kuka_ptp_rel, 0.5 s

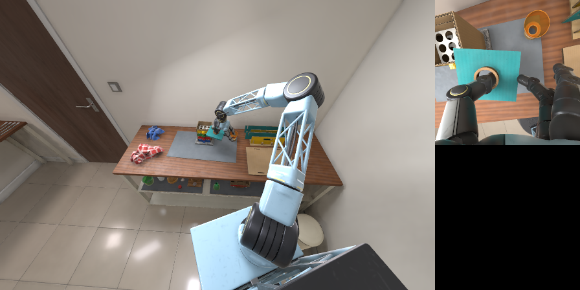R joints 46 60 55 101 103 -46 -6, 804 -124 987, 26 -7 -96, -61 -79 -11, 39, tips 0 -32 175, 30 99 175, 0 30 177, -30 102 174. Torso joints 630. Camera 15 177 1780, 63 -22 -74, -32 -95 0

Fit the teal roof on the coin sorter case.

PTP_REL {A1 -3.50, A2 6.30, A3 3.57, A4 -14.52, A5 4.60, A6 -4.42, A7 -21.11}
GRIP(24.4)
